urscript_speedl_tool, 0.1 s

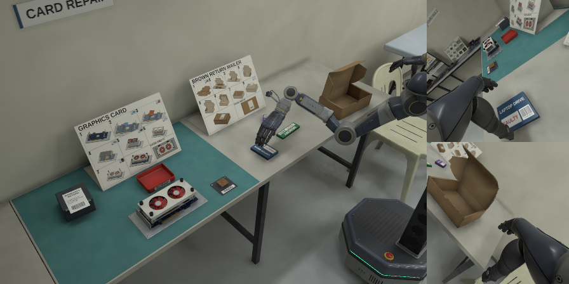R 1027 1018 1828, -19 97 13, -81 -23 55, 96, tips 15 -12 123, 21 106 124, 4 106 125, -13 106 122, -28 105 102. L 243 1101 1383, -7 99 -7, 72 10 69, 96, tips 15 12 123, 22 -106 124, 4 -107 125, -12 -107 122, -28 -104 102. Base. Camera 1988, 0 63 78, 100 0 0

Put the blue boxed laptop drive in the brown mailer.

speedl(in_tool([0.000, 0.000, 0.000, 0.00, 0.00, 0.00]), a=5) # right
rq_move(0) # right
set_thumb([0.000, 0.000, 0.000]) # right
set_index([0.000, 0.000, 0.000]) # right
set_middle([0.000, 0.000, 0.000]) # right
set_ring([0.000, 0.000, 0.000]) # right
set_little([0.000, 0.000, 0.000]) # right
speedl(in_tool([0.028, 0.010, 0.148, -0.24, 0.00, 0.00]), a=5) # left
rq_move(0) # left
set_thumb([0.000, 0.000, 0.000]) # left
set_index([0.000, 0.000, 0.000]) # left
set_middle([0.000, 0.000, 0.000]) # left
set_ring([0.000, 0.000, 0.000]) # left
set_little([0.000, 0.000, 0.000]) # left
set_base([0.000, 0.000, 0.00])
